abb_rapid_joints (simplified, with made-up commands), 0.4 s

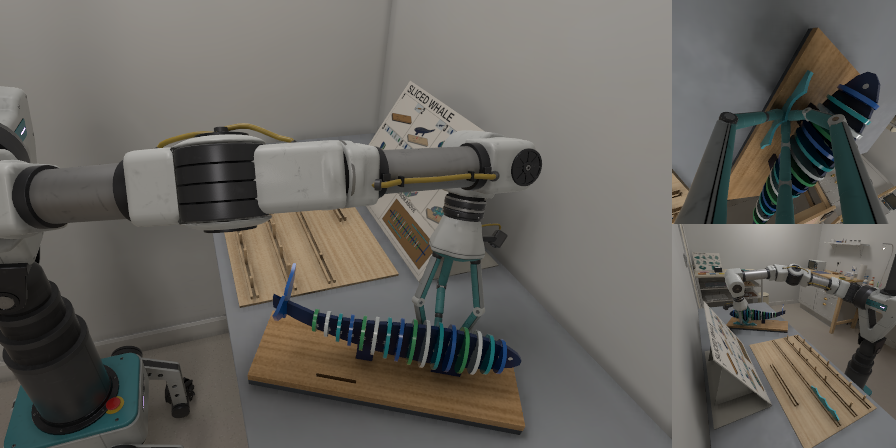R joints 116 29 -127 37 -79 98 -62, 707 -428 894, -20 -34 -92, -42 -82 40, 2, tips 0 -7 199, 4 6 198, -4 6 198. Torso joints 226. Base. Camera 386 -779 1429, 29 76 -59, 95 -32 5
MoveAbsJ [116.3,29.4,-127.0,36.6,-78.6,97.9,-61.9], v10, fine, tool0;
g_MoveTo 2.1;
Set_thumb [0.0,-7.4,198.7];
Set_index [4.4,6.1,197.9];
Set_middle [-4.5,5.8,198.1];
Set_torso [225.8];
Set_base [0.0,0.0,0.0];

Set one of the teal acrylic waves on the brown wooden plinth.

MoveAbsJ [116.4,29.1,-127.1,36.4,-78.8,98.2,-61.9], v10, fine, tool0;
g_MoveTo 4.2;
Set_thumb [0.0,-12.5,199.7];
Set_index [10.5,6.2,198.9];
Set_middle [-10.5,5.9,199.2];
Set_base [-0.2,0.2,0.0];
